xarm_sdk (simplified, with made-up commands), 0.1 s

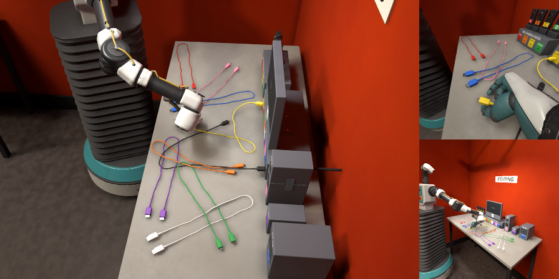R 215 -522 15, -34 44 -83, 79 61 0, 15, tips 15 25 124, 15 68 125, 6 43 74, -10 40 66, -21 39 60. Base. Camera 16 -1612 1089, 19 65 -73, 96 -28 0
arm.set_servo_cartesian([215.2, -522.4, 15.0, 179.7, -33.8, 128.1])
arm.set_gripper_position(136)
arm.move_thumb(14.8, 25.4, 124.1)
arm.move_index(15.3, 68.0, 125.3)
arm.move_middle(6.5, 43.4, 74.2)
arm.move_ring(-10.0, 40.1, 66.2)
arm.move_little(-21.0, 38.7, 59.9)
base.move(0.0, 0.0, 0.0)

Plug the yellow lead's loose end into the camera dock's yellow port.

arm.set_servo_cartesian([214.8, -523.2, 14.9, 179.8, -33.8, 128.1])
arm.set_gripper_position(134)
arm.move_thumb(15.5, 25.7, 124.1)
arm.move_index(15.3, 67.6, 125.2)
arm.move_middle(6.4, 43.5, 74.4)
arm.move_ring(-10.1, 40.2, 65.7)
arm.move_little(-20.7, 38.6, 59.8)
base.move(0.1, 0.0, 0.0)
